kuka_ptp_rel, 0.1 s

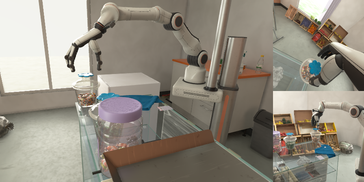R joints -54 43 50 -25 60 0, 544 660 204, -2 0 -100, 75 66 -1, 105, tips 21 3 177, 30 129 178, 6 130 178, -18 130 173, -39 132 153. Torso joints 581. Camera -18 1386 391, 35 -88 -32, -92 -38 4

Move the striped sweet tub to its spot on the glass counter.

PTP_REL {A1 0.18, A2 -0.10, A3 0.23, A4 0.17, A5 -0.19, A6 -0.14}
GRIP(104.7)
